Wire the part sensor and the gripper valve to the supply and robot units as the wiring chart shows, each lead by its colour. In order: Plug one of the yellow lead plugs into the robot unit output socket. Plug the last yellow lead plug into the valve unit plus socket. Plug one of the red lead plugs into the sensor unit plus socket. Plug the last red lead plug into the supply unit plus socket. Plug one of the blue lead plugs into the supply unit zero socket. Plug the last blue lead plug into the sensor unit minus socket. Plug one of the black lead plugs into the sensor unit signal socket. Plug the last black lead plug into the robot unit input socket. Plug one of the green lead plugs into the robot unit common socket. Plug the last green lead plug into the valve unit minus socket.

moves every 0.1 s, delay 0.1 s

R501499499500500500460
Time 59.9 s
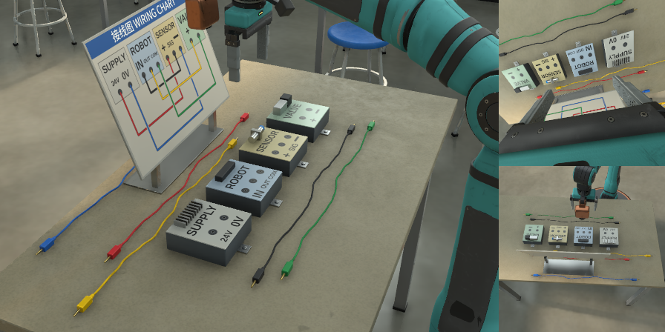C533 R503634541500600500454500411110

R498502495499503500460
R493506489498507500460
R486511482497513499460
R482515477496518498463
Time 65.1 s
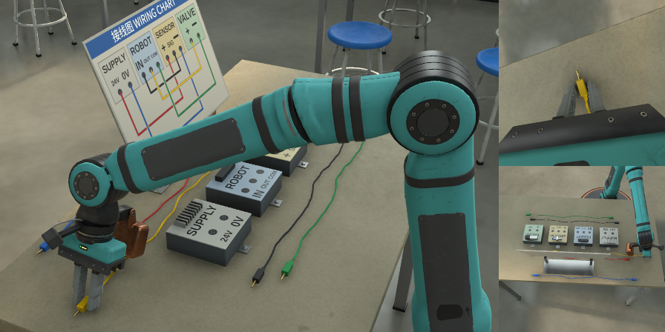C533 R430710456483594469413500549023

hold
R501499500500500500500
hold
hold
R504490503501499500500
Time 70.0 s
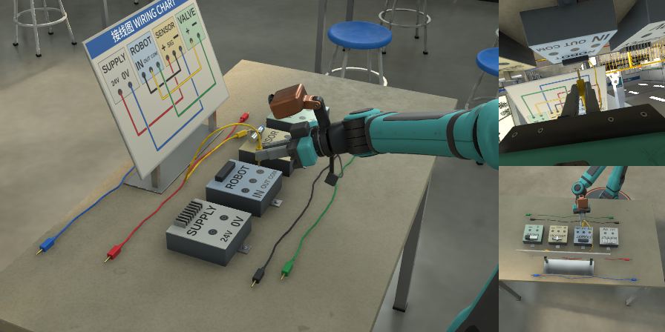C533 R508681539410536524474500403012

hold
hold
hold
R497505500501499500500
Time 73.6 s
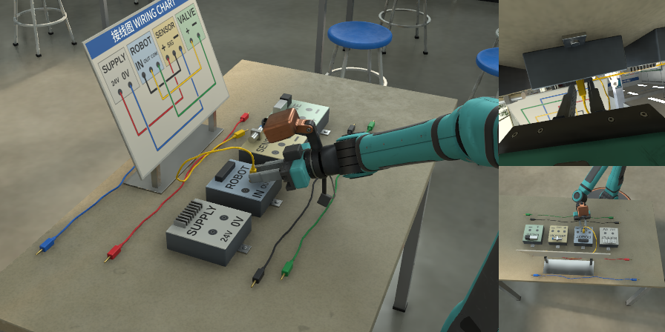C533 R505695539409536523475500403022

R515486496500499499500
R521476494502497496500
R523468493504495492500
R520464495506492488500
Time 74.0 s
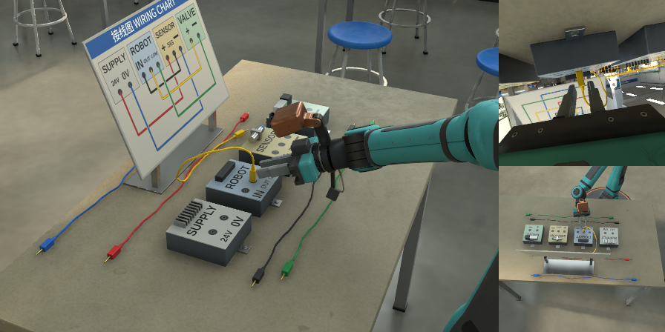C533 R511688538410539521478503402022

R515463498507490484503
R508465505508489482500
R502466509508489481500
R498469514508489481500
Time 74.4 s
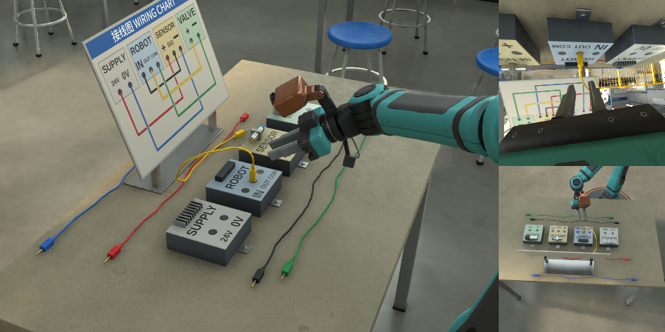C533 R514678538416553515490513401025

R495470518508489482500
R493473523508489482500
R491477527508489482500
R490483532508489482500
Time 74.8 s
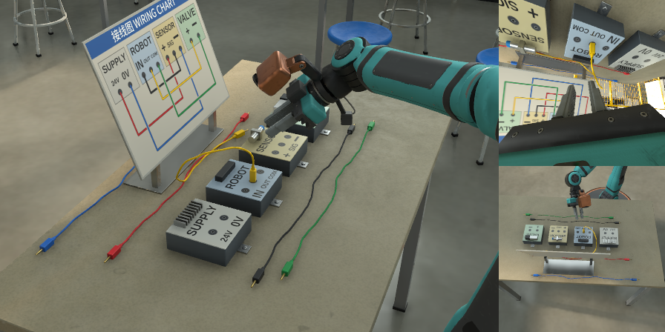C533 R512667546431571510510524403025

R488489535508489482500
R487495538508489482500
R486499539508489481500
R487500540508489481500
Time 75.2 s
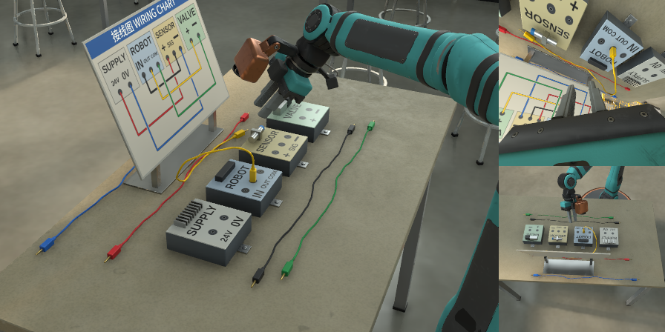C533 R508665558445583509527528408025

R487500540508489482500
R487502540508489482500
R487504540509489482500
R487509540509489481500
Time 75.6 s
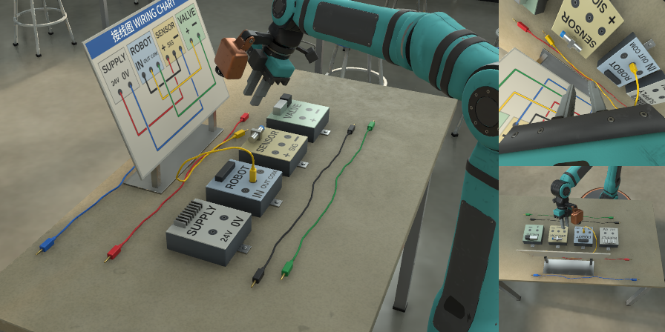C533 R503666574466593512548528417025

R487514540509489482500
R487520538508489482500
R489524536508489482500
R490527532508489481500
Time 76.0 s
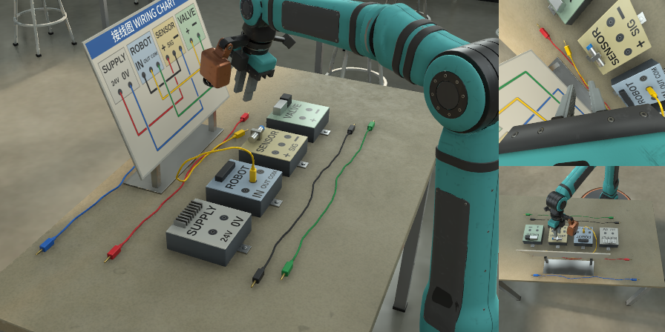C533 R499671586483597517562524426025

R493530529509489481500
R494533526509489481500
R497536523508489482500
R498537519507490484500
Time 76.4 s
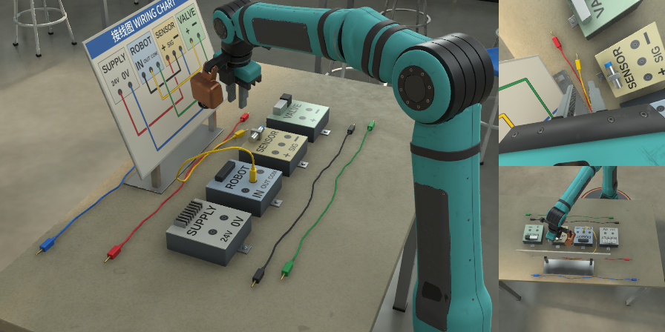C533 R496683597502597526576515437025

R499535516506492487500
R501531511505495492500
R502525506503497496500
R501515502
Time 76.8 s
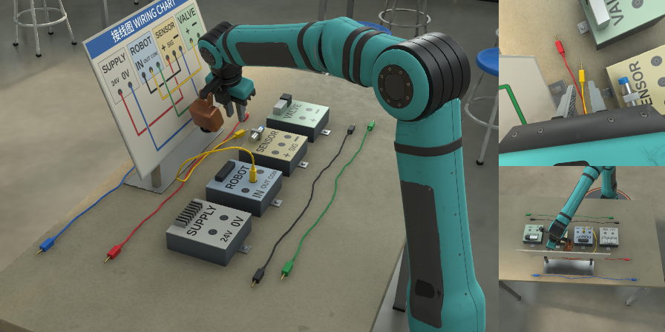C533 R496695603514594533583507445025

R500506500
hold
hold
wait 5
R501504501501501501500
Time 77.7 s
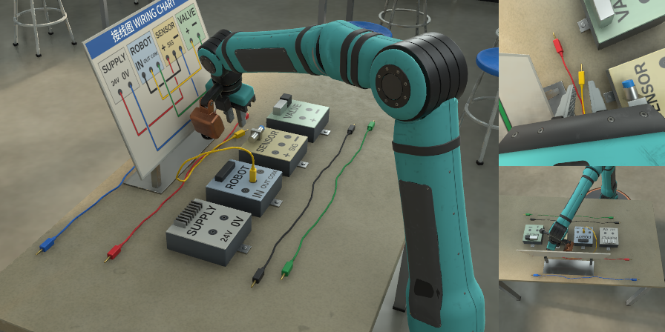C533 R496698603514593533584507446025

R502511504502502502500
R503517506503502503500
R503519506503501503500
R503516505
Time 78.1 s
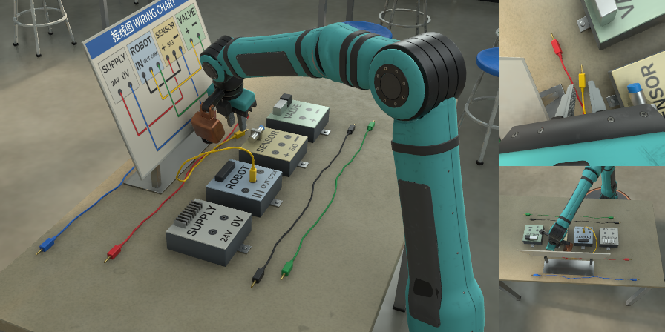C533 R497704605512593536583511445025

R503514504
R502510504
R502507503
hold
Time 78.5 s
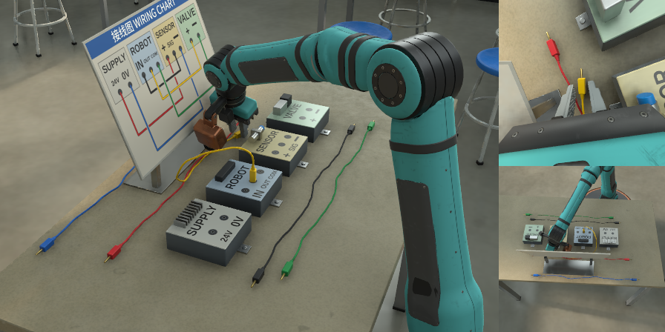C533 R497708607511593536582511445025

hold
hold
R500498499500501500475
hold
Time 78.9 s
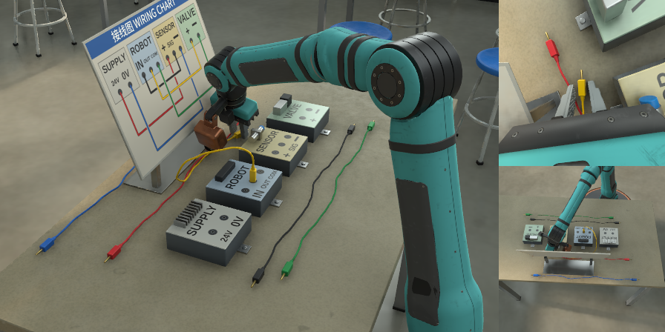C533 R498709607511593536582512445023

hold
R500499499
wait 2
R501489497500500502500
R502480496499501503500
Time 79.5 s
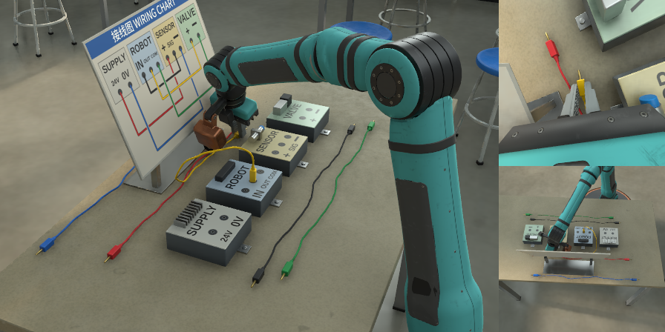C533 R497708607511593536582512444012

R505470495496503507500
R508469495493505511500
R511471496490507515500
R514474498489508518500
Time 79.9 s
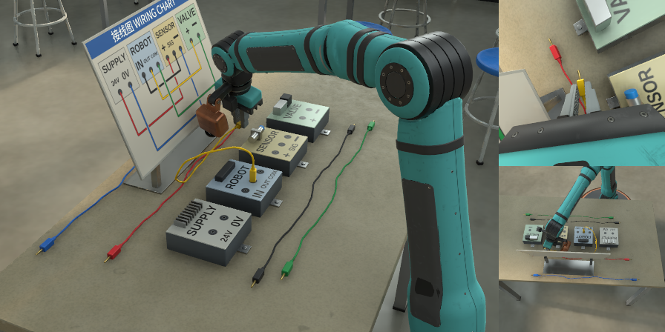C533 R499700606504595531578516440013

R516476499489509518500
R520477500489509519500
R523477500489509518500
R526478501489508519500
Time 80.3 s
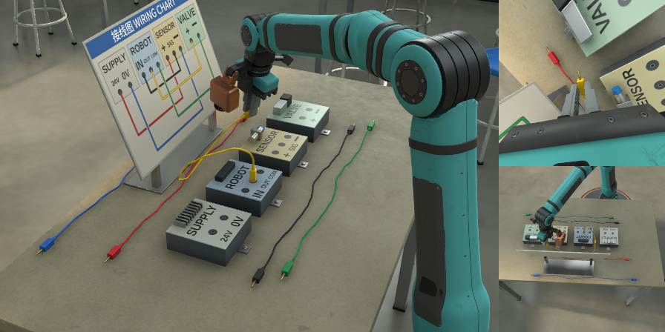C533 R506691606483597517565524428012

R528479502489508518500
R529480502489509518500
R530482502489509518500
R530484502489509518500
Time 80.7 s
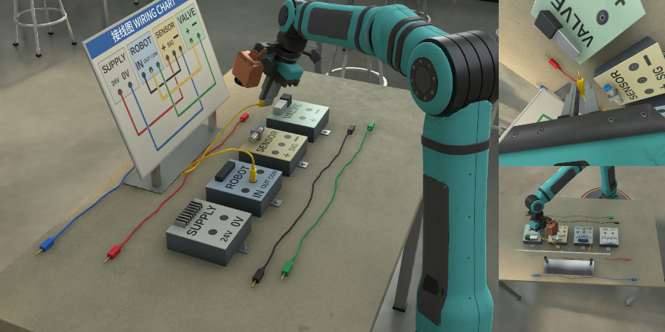C533 R515685607465593508553526420012

R530485503489508519500
R530485503489508518500
R530485503489509518500
R530486503489509518500
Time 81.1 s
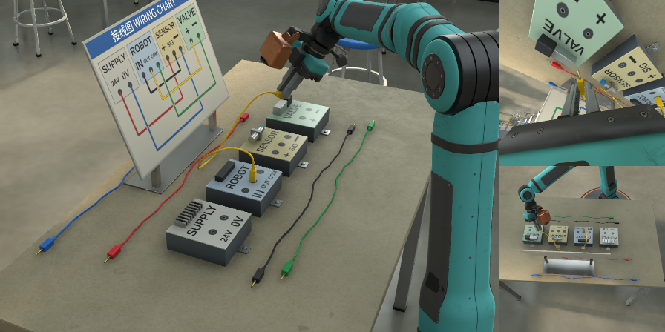C533 R526679608443582500537525410012

R529488503489509519500
R528490503489508519500
R525493503489508518500
R522495502489508518500
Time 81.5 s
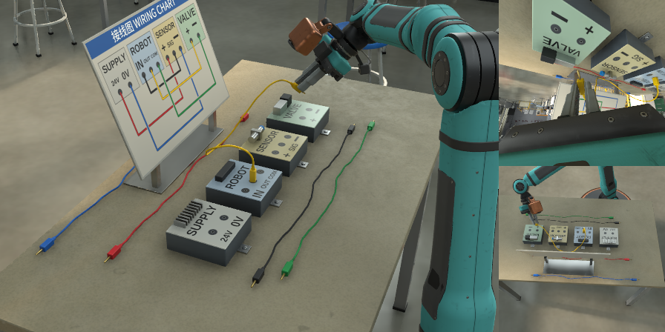C533 R535676609428569497523520405012

R518498502489509518500
R515501502489509518500
R510505502489509518500
R505509501489508517500
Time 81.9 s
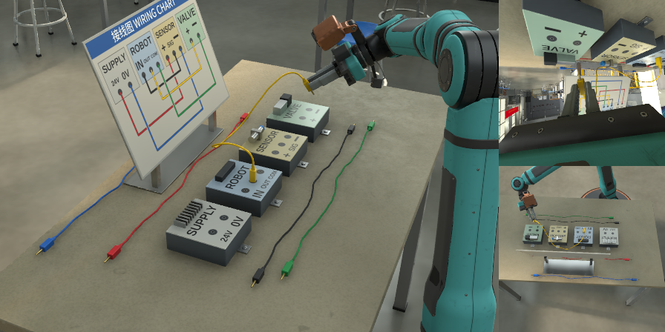C533 R542676611413549497508509401012

R500513500492506514500
R497514499494504510500
R496510499
hold
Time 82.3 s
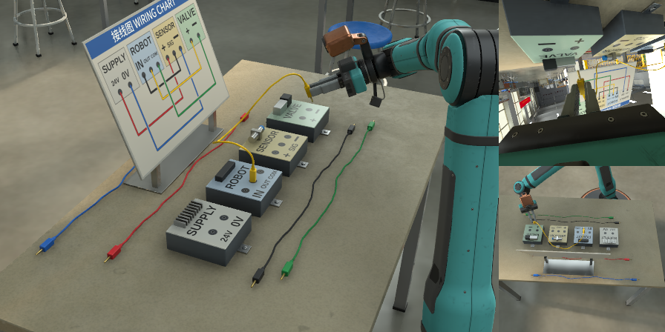C533 R541681611407536499501501400012

hold
hold
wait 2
R502490500501500499500
R504483501502498497500
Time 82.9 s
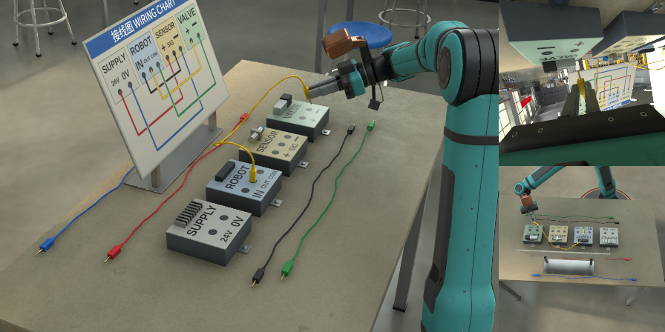C533 R541681611407536499501501400012

R508481504504495493500
R510488506506491489500
R512499510507489486500
R511508514508488484500
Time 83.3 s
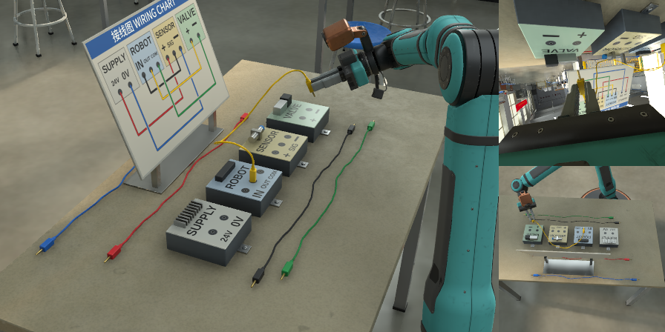C533 R543677613410542496506505400012

R510515519509487483500
R507519524509487482500
R504521528509487482500
R500522531509487482500
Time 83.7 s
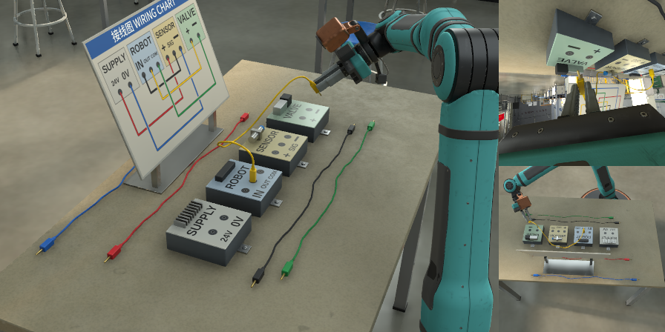C533 R546681619421560488523512403012

R494521534509487483500
R490521536509487483500
R488521537509487483500
R487520537509487483500
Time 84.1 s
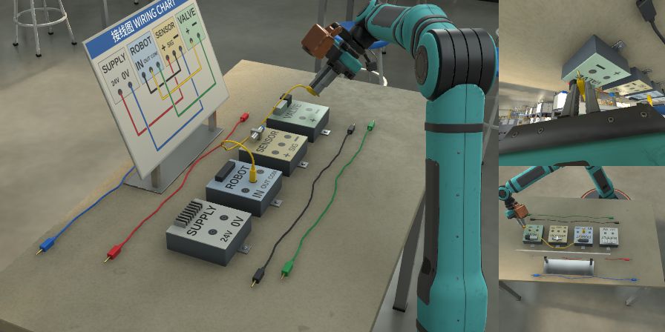C533 R545691633441579484543514411012

R487518535509487483500
R486516533510488483500
R484514530510487482500
R482511527510487482500
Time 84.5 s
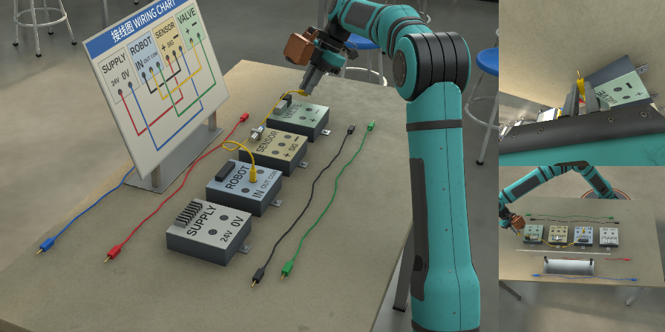C533 R541697644458590484558513420012

R481509523509487482500
R481507519509488483500
R483508515509488484500
R484510512509489485500
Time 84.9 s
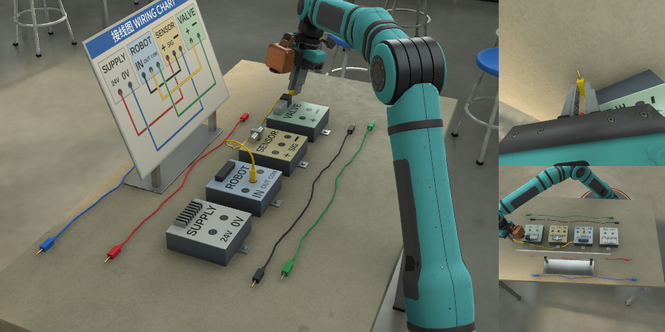C533 R534701653481598490572507431012

R487512508506491489500
R489511505504495493500
R492508503502497497500
R494506502501499498500
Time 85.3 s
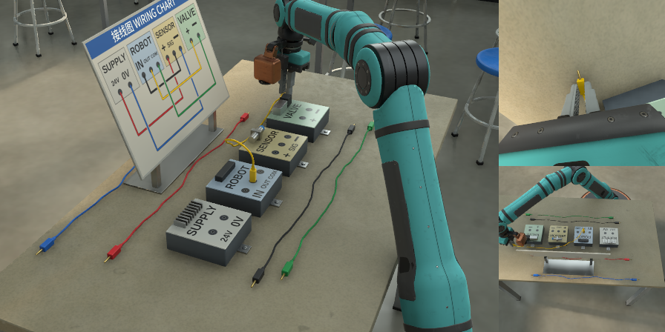C533 R529705657496600497580501440012

hold
R499500500500500500515
hold
hold
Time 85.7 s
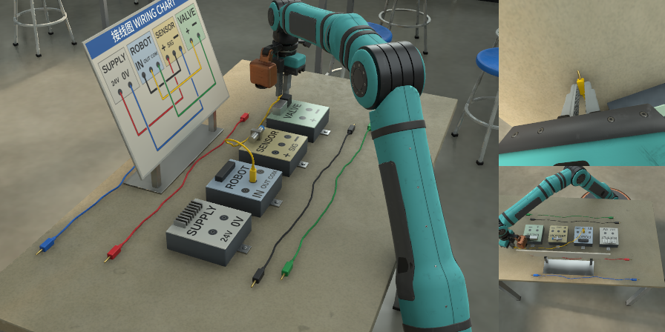C533 R527707658498600497581500441016

hold
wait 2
R500499499505500496500
R500501498510500493500
R499501498514500490500
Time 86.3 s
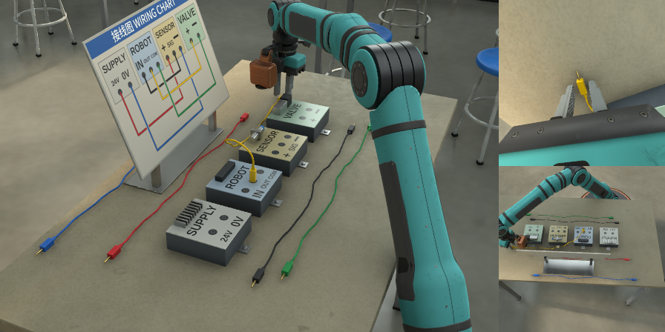C533 R527708658501600502581500441027

R499502498515500489500
R499501499516501488500
R500502499516501489500
R500501498514501490500
